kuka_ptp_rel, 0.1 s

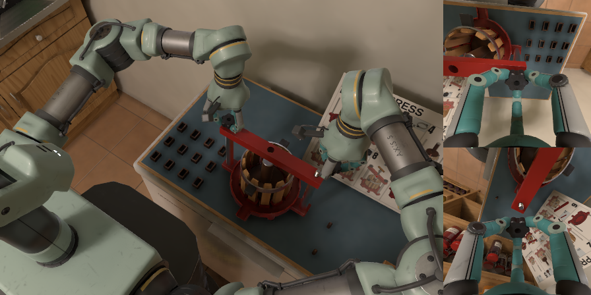R joints 127 48 -113 99 -102 112 -166, 474 -291 311, -1 0 -100, 100 -7 -1, 26, tips 0 -20 146, 19 11 146, -18 11 146. L joints 100 9 -79 88 -126 128 158, 478 -20 272, 0 0 -100, -55 84 0, 26, tips 0 21 146, 19 -11 146, -18 -11 146. Torso joints 405. Base. Camera 46 -311 990, 42 31 -85, 56 -83 -3

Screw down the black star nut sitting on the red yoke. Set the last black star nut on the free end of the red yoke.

R: PTP_REL {A1 0.00, A2 -0.02, A3 0.05, A4 0.07, A5 0.02, A6 0.01, A7 0.10}
R: GRIP(11.3)
L: GRIP(11.3)
L: SET_middle({middle_x -0.9, middle_y 1.2, middle_z 0.3})
